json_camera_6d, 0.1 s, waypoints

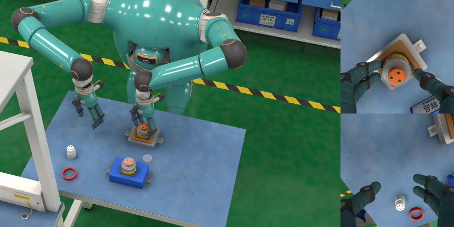R -289 16 1802, -3 67 74, 79 47 -39, 54, tips 0 -36 146, 12 35 147, -12 35 147. L -94 51 1845, -4 67 74, 58 62 -53, 55, tips 0 36 145, 12 -35 147, -12 -36 147. Base. Camera 2263, 4 -67 -74
{"right": {"position": [-0.289, 0.016, 1.802], "rotation": [0.611, -0.577, 0.542, 0.791, 0.471, -0.391], "gripper": 0.054, "thumb": [0.000, -0.036, 0.146], "index": [0.012, 0.035, 0.147], "middle": [-0.012, 0.035, 0.147]}, "left": {"position": [-0.094, 0.051, 1.845], "rotation": [0.816, -0.408, 0.410, 0.577, 0.623, -0.528], "gripper": 0.055, "thumb": [0.000, 0.036, 0.145], "index": [0.012, -0.035, 0.147], "middle": [-0.012, -0.036, 0.147]}, "base": [0.000, 0.000, 0.000]}

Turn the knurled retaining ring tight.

{"right": {"position": [-0.289, 0.017, 1.802], "rotation": [0.622, -0.571, 0.536, 0.782, 0.483, -0.394], "gripper": 0.054, "thumb": [0.000, -0.037, 0.146], "index": [0.012, 0.035, 0.147], "middle": [-0.012, 0.035, 0.147]}, "left": {"position": [-0.094, 0.051, 1.844], "rotation": [0.633, -0.558, 0.536, 0.773, 0.494, -0.399], "gripper": 0.054, "thumb": [0.000, 0.036, 0.145], "index": [0.012, -0.036, 0.147], "middle": [-0.012, -0.036, 0.147]}, "base": [0.000, 0.000, 0.000]}
